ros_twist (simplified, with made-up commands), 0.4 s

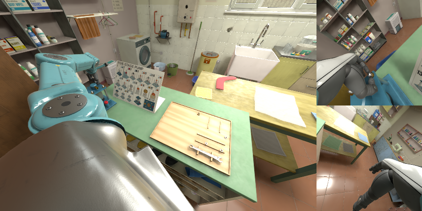R 371 -450 1142, 0 0 -100, 97 -24 0, 96, tips 15 -12 123, 21 106 124, 4 106 125. L 129 882 1020, 0 -1 -100, 34 -94 1, 9, tips 18 -30 106, 18 -64 107, 6 -43 74. Base. Head 53 45. Camera 90 65 1457, 43 57 -70, 80 -60 0

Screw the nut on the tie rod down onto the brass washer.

right_twist: {linear: {x: 0.000, y: 0.000, z: 0.000}, angular: {x: 0.00, y: 0.00, z: 0.00}}
right_gripper: {position: 0.096}
right_thumb: {thumb_x: 0.000, thumb_y: 0.000, thumb_z: 0.000}
right_index: {index_x: 0.000, index_y: 0.000, index_z: 0.000}
right_middle: {middle_x: 0.000, middle_y: 0.000, middle_z: 0.000}
left_twist: {linear: {x: 0.032, y: 0.008, z: -0.003}, angular: {x: 0.00, y: 0.00, z: 0.00}}
left_gripper: {position: 0.009}
left_thumb: {thumb_x: 0.000, thumb_y: 0.000, thumb_z: 0.000}
left_index: {index_x: 0.000, index_y: 0.000, index_z: 0.000}
left_middle: {middle_x: 0.000, middle_y: 0.000, middle_z: 0.000}
cmd_vel: {linear: {x: 0.000, y: 0.000}, angular: {z: 0.000}}
head: {pan: 0.00, tilt: 0.00}
